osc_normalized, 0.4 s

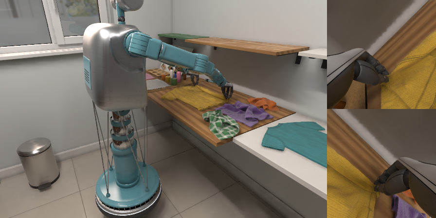R 709 -177 813, 19 0 -98, 98 0 19, 0, tips 15 39 125, 22 49 125, 4 50 125. L 704 173 813, 19 -1 -98, -98 4 -19, 0, tips 15 -40 125, 22 -52 126, 6 -51 126. Base. Camera -313 -1118 1328, 44 80 -41, 87 -49 -2

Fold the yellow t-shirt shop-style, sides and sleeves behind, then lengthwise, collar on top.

[0.040, 0.002, -0.036, -0.001, -0.024, 0.001, 1.00, 0.000, 0.000, 0.000, 0.000, 0.000, 0.000, 0.000, 0.000, 0.000, 0.037, 0.002, -0.031, 0.004, -0.021, 0.001, 1.00, 0.000, 0.000, 0.000, 0.000, 0.000, 0.000, 0.000, 0.000, 0.000, 0.000, 0.000, 0.000]
